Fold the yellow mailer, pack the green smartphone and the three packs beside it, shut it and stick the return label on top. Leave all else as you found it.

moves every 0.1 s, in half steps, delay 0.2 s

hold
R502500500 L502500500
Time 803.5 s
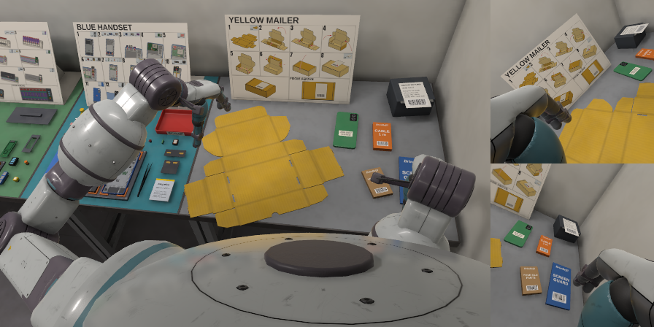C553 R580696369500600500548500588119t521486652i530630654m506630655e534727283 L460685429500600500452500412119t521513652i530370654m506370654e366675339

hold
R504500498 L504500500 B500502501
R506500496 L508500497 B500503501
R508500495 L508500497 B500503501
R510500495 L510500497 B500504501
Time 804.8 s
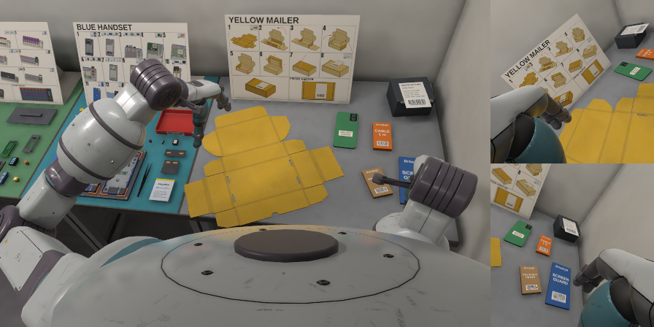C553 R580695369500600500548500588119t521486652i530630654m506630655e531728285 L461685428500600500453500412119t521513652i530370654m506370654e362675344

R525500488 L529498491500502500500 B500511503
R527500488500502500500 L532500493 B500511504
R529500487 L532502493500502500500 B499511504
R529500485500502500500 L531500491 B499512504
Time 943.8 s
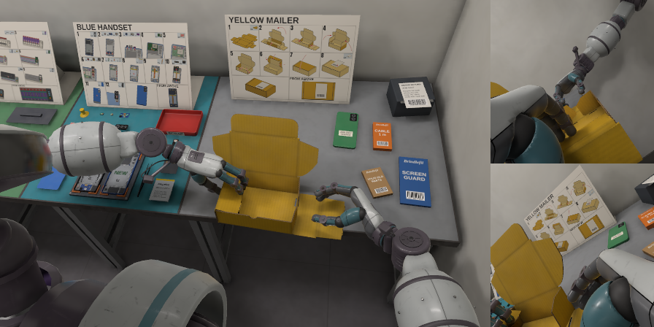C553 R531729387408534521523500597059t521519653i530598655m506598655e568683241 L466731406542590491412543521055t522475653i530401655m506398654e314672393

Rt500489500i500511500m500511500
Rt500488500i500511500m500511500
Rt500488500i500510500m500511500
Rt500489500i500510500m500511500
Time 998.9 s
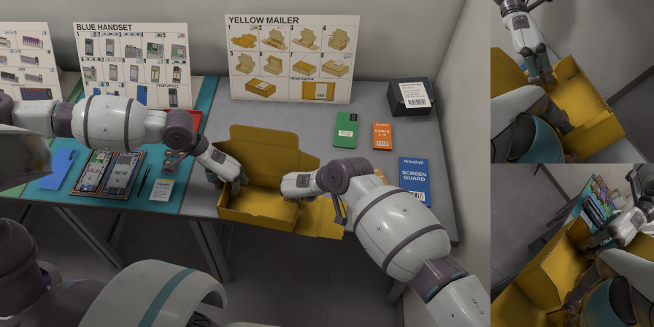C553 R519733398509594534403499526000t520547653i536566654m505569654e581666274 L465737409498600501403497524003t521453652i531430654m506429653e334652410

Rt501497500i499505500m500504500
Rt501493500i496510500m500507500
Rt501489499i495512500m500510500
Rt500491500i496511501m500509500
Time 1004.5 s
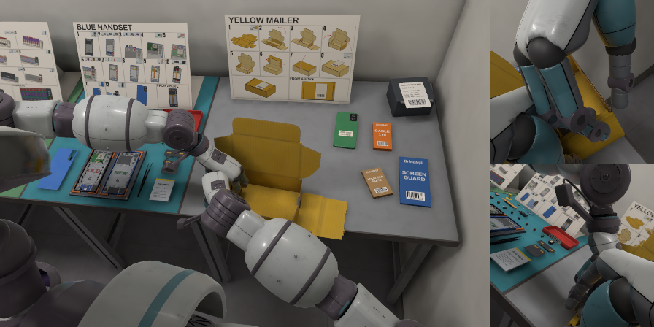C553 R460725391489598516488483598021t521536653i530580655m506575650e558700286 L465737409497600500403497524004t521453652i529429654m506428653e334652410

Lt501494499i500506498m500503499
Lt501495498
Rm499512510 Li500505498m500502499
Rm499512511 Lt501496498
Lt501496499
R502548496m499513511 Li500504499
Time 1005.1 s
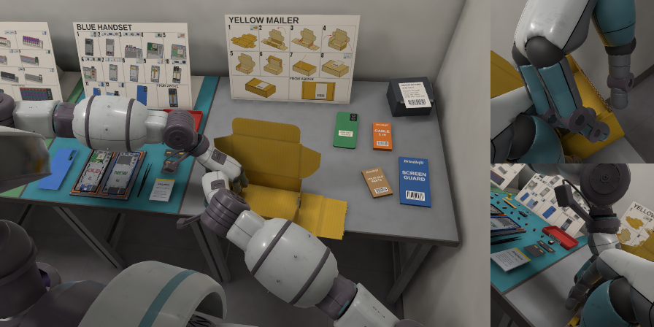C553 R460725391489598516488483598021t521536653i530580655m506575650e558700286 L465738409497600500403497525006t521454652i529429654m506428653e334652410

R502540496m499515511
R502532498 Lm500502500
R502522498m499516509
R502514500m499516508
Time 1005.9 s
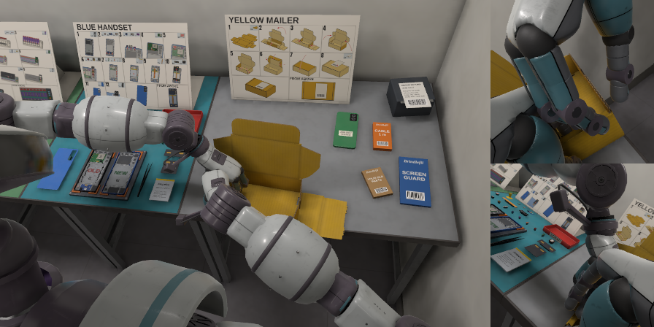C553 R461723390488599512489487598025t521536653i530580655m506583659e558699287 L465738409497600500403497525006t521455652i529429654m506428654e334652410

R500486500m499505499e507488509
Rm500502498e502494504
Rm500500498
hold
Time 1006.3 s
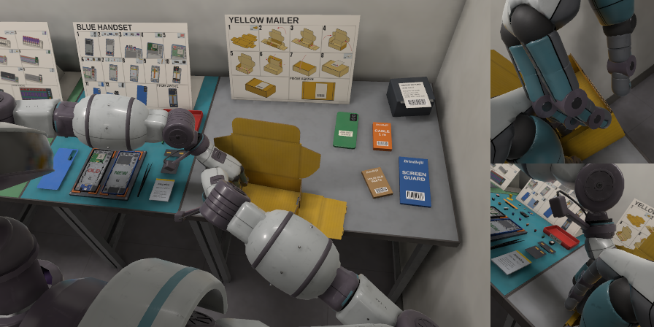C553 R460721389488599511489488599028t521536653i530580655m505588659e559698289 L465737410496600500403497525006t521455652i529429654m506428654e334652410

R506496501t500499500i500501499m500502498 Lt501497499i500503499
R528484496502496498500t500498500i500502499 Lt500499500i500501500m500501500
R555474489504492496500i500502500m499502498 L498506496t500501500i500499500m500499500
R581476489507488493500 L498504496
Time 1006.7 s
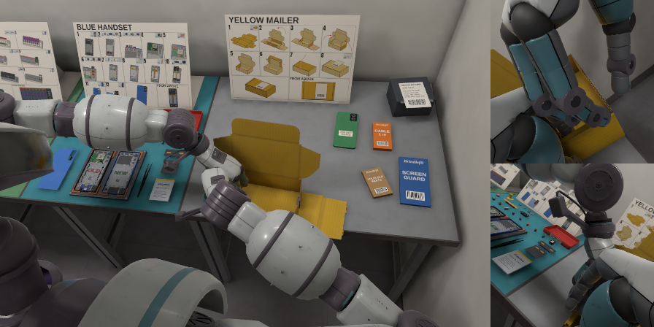C553 R462720388488599511487488598027t521535653i530581654m507584656e561696287 L465737410496600499403496524007t521456652i529429654m506428654e335652410

R596486492507484493500m499502499 Lt500501500i500499500m500499500
R602490493507482491500m499501499 L500502498t500501500i500498500m500498500
R598492492505482492500m500498499e561392435 L500500500t500503500i500496500m500497500
R562496495504488496500m500496500 Lt500508500i500493500m500492500
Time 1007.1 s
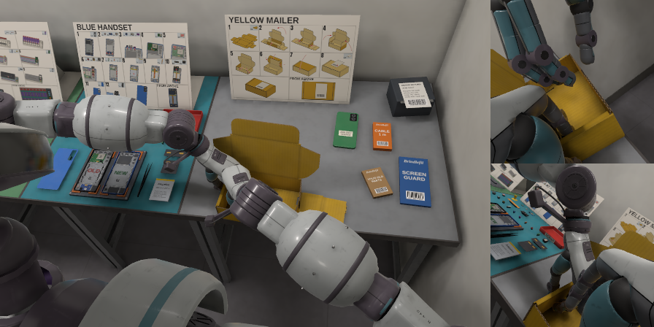C553 R481715387493599516475483595030t521534653i530582655m505587655e575678274 L465738409496600500403497525010t520457652i529427654m506427654e334652410

L498500500t501510500i500491500m500491500
Rm501498500 Lt501508501i500493501
Li500495501m500496501
hold
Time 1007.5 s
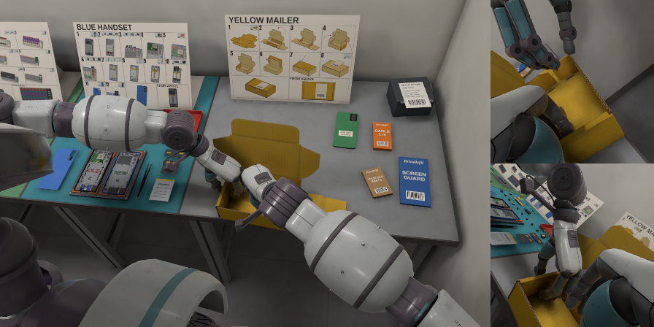C553 R489714386494598517469482593028t521534653i530582655m505583655e580668269 L465737409497600501403497525028t521467653i530418654m506417654e334651410

hold
hold
hold
R500502498
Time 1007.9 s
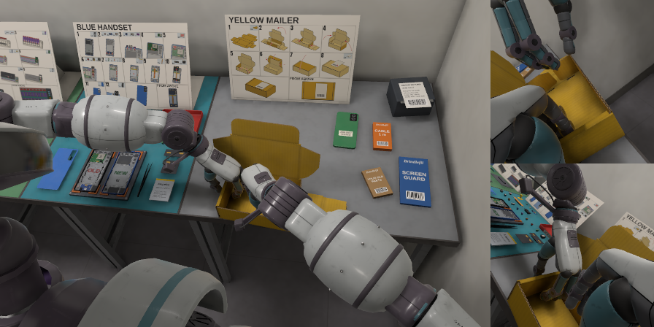C553 R489714386494598517469482594028t521534653i530582655m506583654e580668269 L465737409497600501403497525032t521468653i530416655m506416655e334651410

hold
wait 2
R535504485508492505500 L498472498506502496500
R568506472517484511500 L497444494509504491500e476470500
R556502475515486509500e522424428 L499452492507504493500
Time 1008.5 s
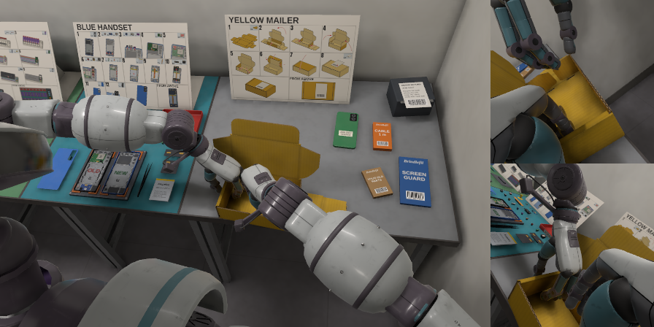C553 R489714386493598518469481593028t521534653i530582655m506583654e581665265 L465737409497600501403497525032t521468653i530416655m506416655e333651410

Re501488466 L499486494
R504506500e491524485 L498504502
Re489530487
Re487532487
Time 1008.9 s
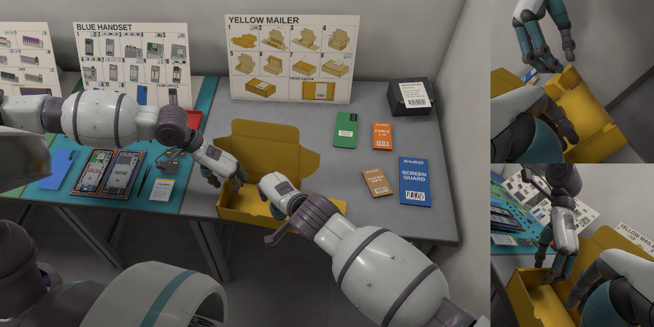C553 R499714382488596525463472588028t521534653i530582655m506583654e583657254 L464729408501600506404499527032t521468653i530416655m506416655e330647410

Re485534487
Re483536487
Re481540488
Re479542486
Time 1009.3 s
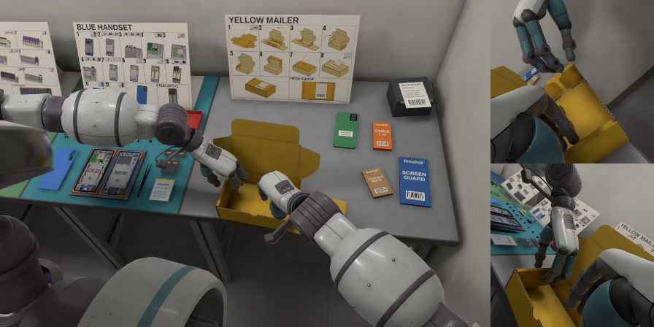C553 R499715382488596525463473589028t521534653i530582655m506583654e580665252 L464729409501600506404500527032t521468653i530416655m506416655e330647410

Re477544486
Re475546486
Re473550486
Re469552487
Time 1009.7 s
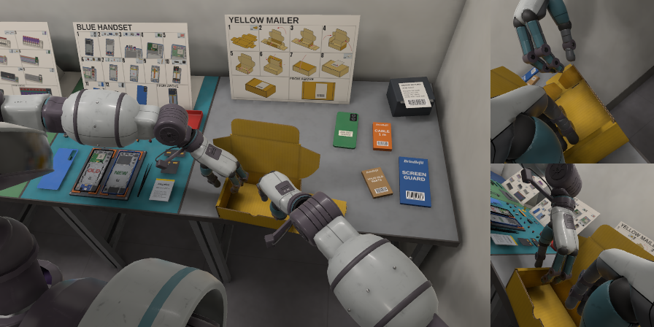C553 R499715382487596524463473589028t521534653i530582655m506583654e575674248 L464729409501600506404500527032t521468653i530416655m506416655e330647410

Re465554489
Re463554489
Re459556489
R500498502e455558492
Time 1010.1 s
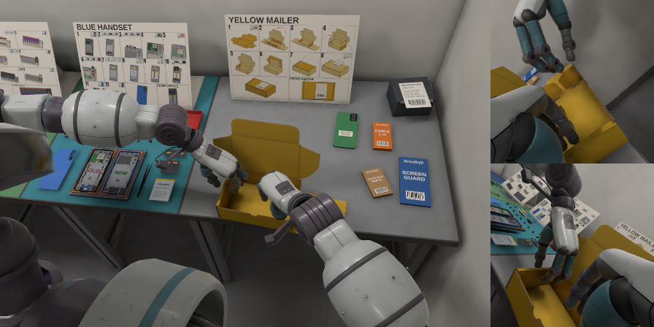C553 R499715382487596525463473589028t521534653i530582655m506583654e568685246 L464729409501600506404500527032t521468653i530416655m506416655e330647410

Re451560494
Re449560496
R514502495504498502500e466534479 L504490498502500498500t500501500i500499500m500499500
R548504480513490507500e505472437 L512462495504500496500t500505500i500495500m500495500
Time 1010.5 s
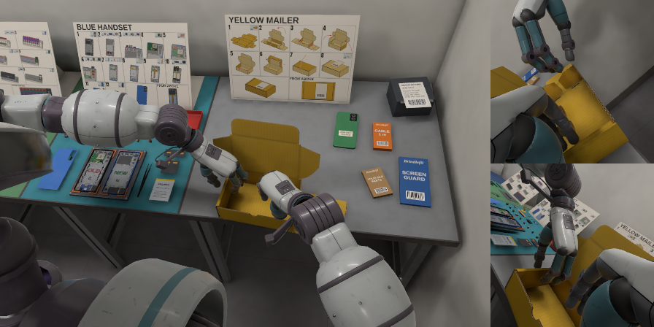C553 R499715382487596525463472589028t521534653i530582655m506583654e558698244 L464729409501600506404499527032t521468653i530416655m506416655e330647410

R577508467519482510500e523434412 L527446488505498494500t500508500i500492500m500492500
R589508464523480512500e511442419 L550458478507496489500t500511500i500490500m500490500
R590512468521482512500e476494434 L564488472509496487500t500509500i500491500m500491500
R588514470521482512500e450532450 L558518479509496491500
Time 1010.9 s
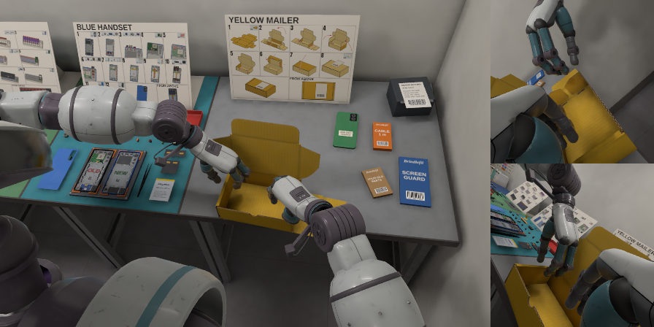C553 R510715378480592533456461581028t521534653i530582655m506583654e559689228 L469721407505599509403503526044t521474653i530410655m506410655e332645411

R584518469523484514500e437548463 L547540486508496497500
R579532465525490516500 L525562492506496505500
R573548462523496516500 L508572495505498510500
R561558463521500516500 L502560498
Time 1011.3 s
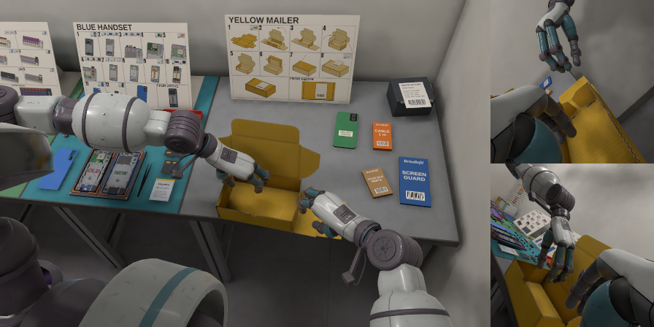C553 R528718371466583545451444567028t521534653i530582655m506583654e545699219 L480726403509598515403505523058t521481653i530403655m506402655e341652412

R547568468519504514500 L500546500502500504500
R528574478515506511500 L498538500
R515566487509506507500 L498530502
R505540494502504504500 L496526502
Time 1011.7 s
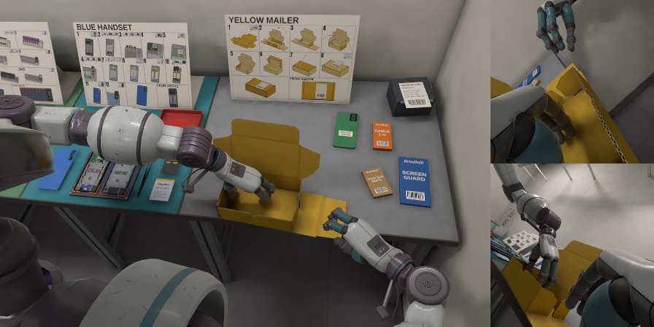C553 R540730363458569559459428556028t521534653i530582655m506583654e527712219 L481738403504598517403500522058t521481653i530403655m506402655e344658411

L496526502
R500504504
Lt501500500i501498501
R502502504500500500500 Lt502500500i502498501
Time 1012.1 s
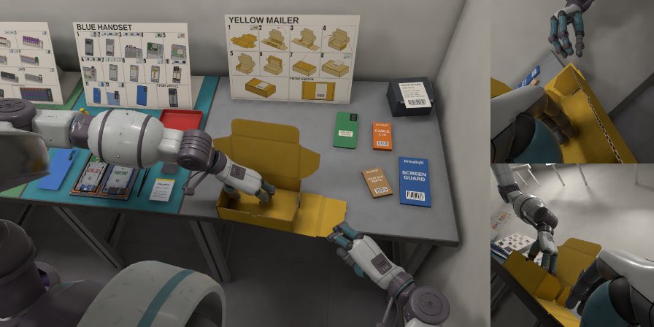C553 R541737362458566562463425555028t521534653i530582655m506583654e524715219 L481739403506598517403502523058t520481653i529404654m506402655e344658411

R502500504
R499510512 Li502497501
R494524523e501508516
R491528533e504510524 Lt502500500
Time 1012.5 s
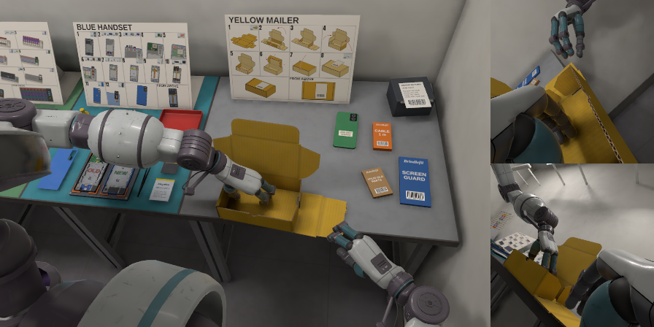C553 R541737362458567562462425555028t521534653i530582655m506583654e523715220 L481738403506598517403502522058t521481653i529404654m506402655e344658411

R493520537
R495512541 Li502497501
R495506541 Li502496501
R497494530
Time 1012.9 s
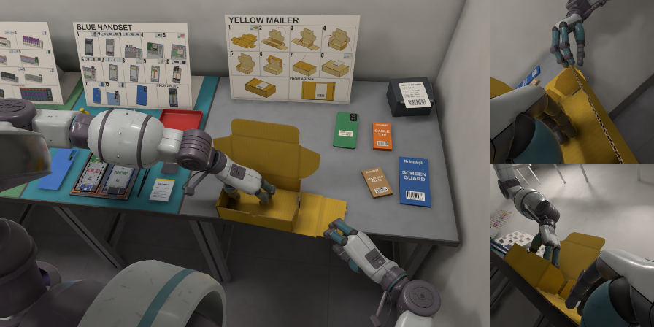C553 R539742369458566562463425555028t521534653i530582655m506583654e524718226 L481738403506598517403502522058t521482653i530404654m506402655e344658411

R499476516 Li501496501
R501464508498496498500
R501460506496492498500
R499460512496486496500 Lt502500501i501495501
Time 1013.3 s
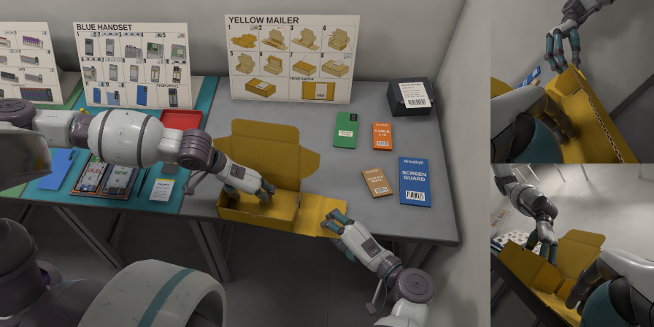C553 R538739374458567561462426555028t521534653i530582655m506583654e527717229 L481738403506598517403502522058t521481653i530404654m506402655e344659411

R498464518493480493500
R494466521491474491500e574462538
R492468525489472491500
R492470527489470491500
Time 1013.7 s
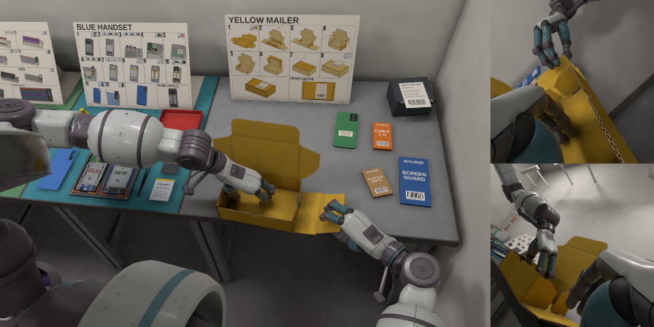C553 R537731376454571553452430553029t521533653i530582655m506583654e539711234 L481738403506598517403502522058t521481653i530403655m506402655e344658411

R490472527491468489500
R486472529491468487500t500502500
R482472530491468487500 Li501494501
R481472532491470487500
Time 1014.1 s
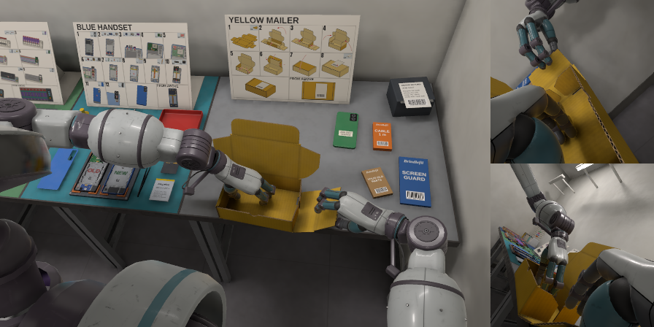C553 R534725380450579536435438545029t521532653i530582655m506583654e553704248 L481738403506598517403502523058t521481654i530404655m506402655e344658411

R477472534493470487500t500503500
R465470539495472488500 Lt502501500
R453468542495478490500
R439470541495484492500e506494566
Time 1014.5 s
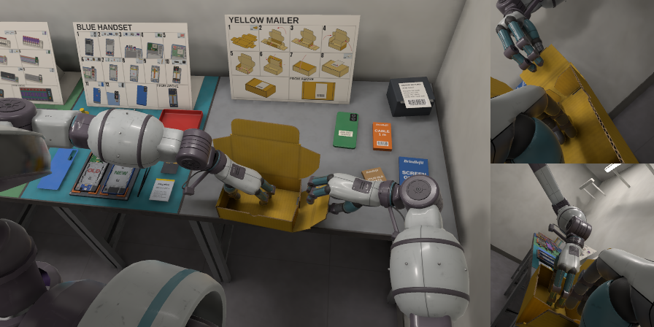C553 R529718386452585520420448531029t521533654i530582655m506583654e560699265 L481738403506598517403502523058t521481654i530404655m506402655e344658411

R427472536498490496500
R444468525500496498500 Li501493501
R481454512500498498500m500499500
R518454500500500496500t500498500i500503500m500503500 Li501493500
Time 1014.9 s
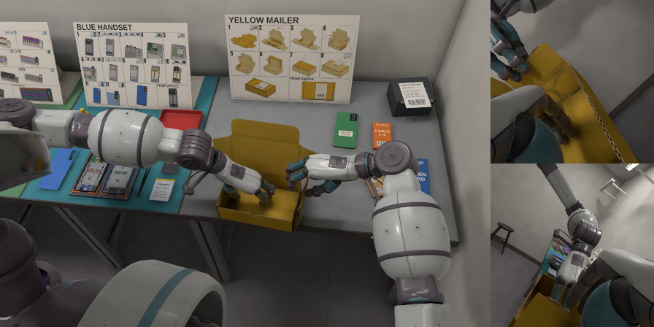C553 R515712393455588513415453524028t521534654i530582655m506583654e560699277 L481738403506598517403502523058t521481653i530404655m506402655e344658411

R538472495497502494500t500496500i500504500 Lt502502500
R555496491497500494500t500496499
R575518490497500494500t500497499
R585530487m500501500
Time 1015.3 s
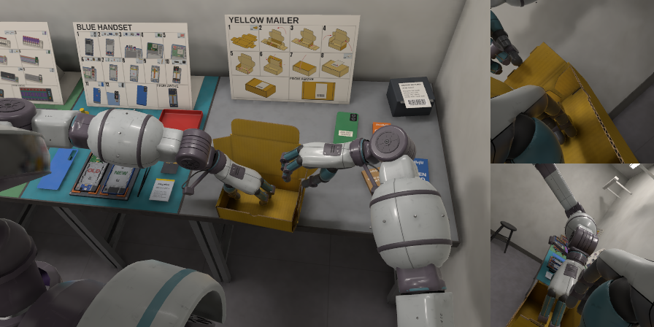C553 R519704393459590512413457524033t521532654i530585655m506585654e564694277 L481738403506598517403502523058t521481653i530403654m506402655e344658411

R583532487t500499500
R571530488503500508500
R557526491506500520500
R548526494506500528500 Li501493501
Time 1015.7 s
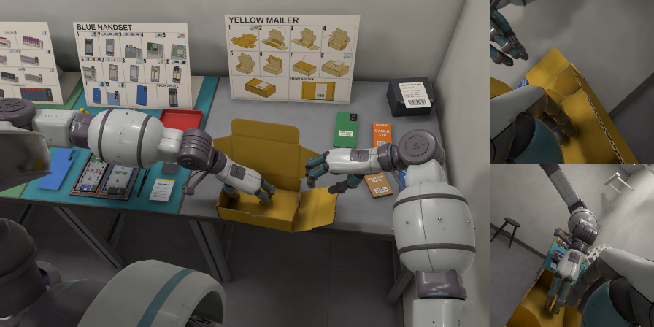C553 R537709389459591512413458525036t521529653i530586655m506586654e566692274 L481739403506598517403502523058t521481653i530403654m506402655e344658411

R544526494507500532500e484520505 Lt502503501
R540526497509500533500
R538524497509500533500 Li501494502
R526520498506500524500
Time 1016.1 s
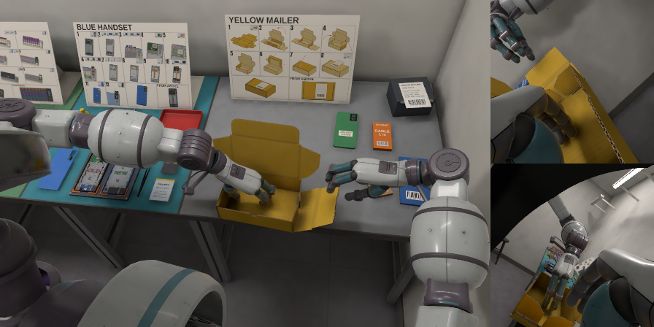C553 R546713387441579517424438521036t521529653i530586655m506586654e562697274 L481738403506598517403502523058t521481653i530403654m506402655e344658411

R512510501
Li501492501
hold
hold
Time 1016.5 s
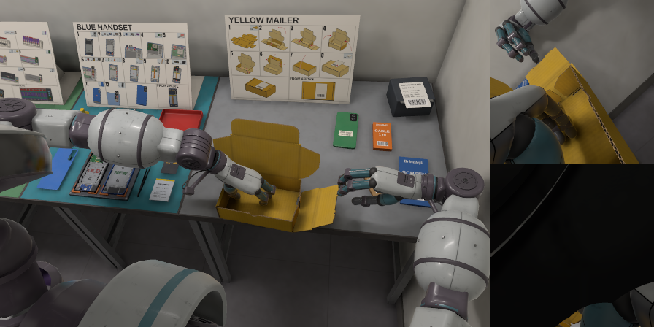C553 R550716386431569521433428518036t521529653i530586655m506586654e560699276 L481738403506598517403502523058t521481654i530404655m506402655e344658411

Lt502503500
hold
R503504506 Li501491500
R505504508
hold
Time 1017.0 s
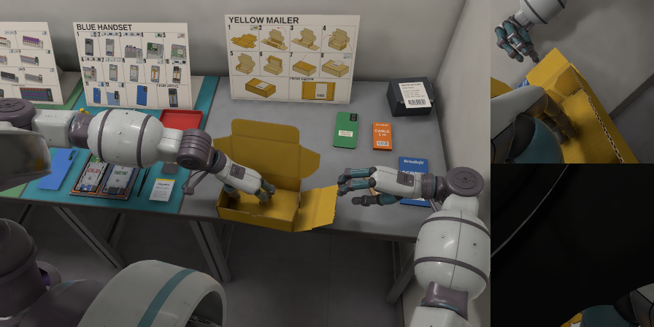C553 R550716386431570520433428519036t521529653i530586655m506586654e560699276 L481738403506598517403502523058t521481653i530404655m506402655e344658411

hold
Lt501504500
R502504500500502502500t500501500i500497500m500499500
R504514496501514506500t500504500i500494500m500495500
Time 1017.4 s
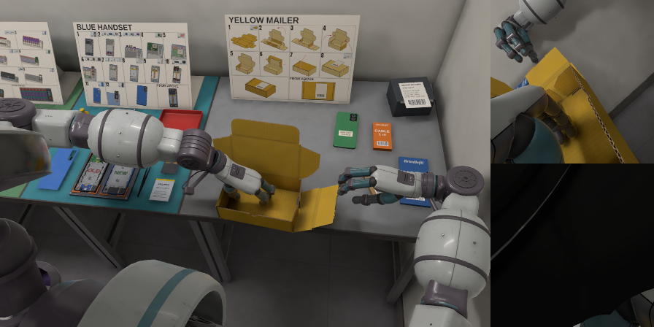C553 R551716387431569520433428519036t521529653i530586655m506586654e560699277 L481738403506598517403502523058t521481653i530403654m506402655e344658411

R507528491503528508500
R511534489505534510500t500504501m500496500
R511532489505534510500t500503501m500498500
R509532489505532510500t500501500i500498500
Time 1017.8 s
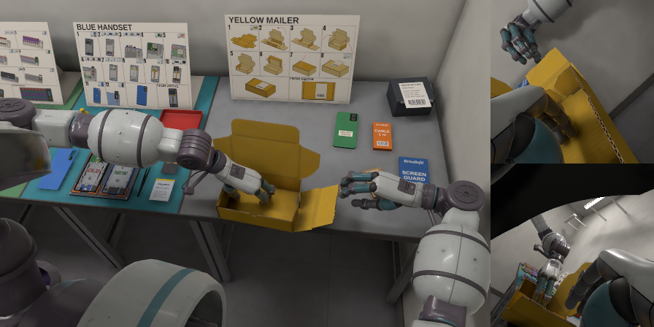C553 R552720386432565533441424528027t521533653i530580655m506581654e556703267 L481738403506598517403502523058t521481653i530403654m506402655e344658411

R505530492505526508500t500502500i500500499e470522450
R502526500503508506500i500501500e485512487 Li501491501
R497522508502490504500t500501500i500501500e500504526 Lt502504501
R491520515500476502500
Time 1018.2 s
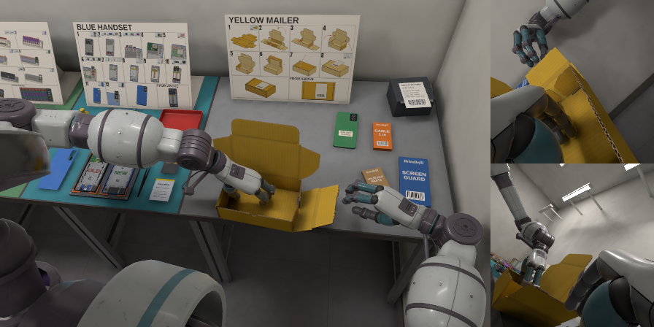C553 R553725384435561546450420534024t521535654i530580654m506580654e550708258 L481738403506598517403502523058t521481653i530403654m506402655e344658411

R487516517500468500500
R486512519500466500500
R483508517498468498500t500498500i500502500m500501500
R477496516498476496500t500495500i500505500m500505500
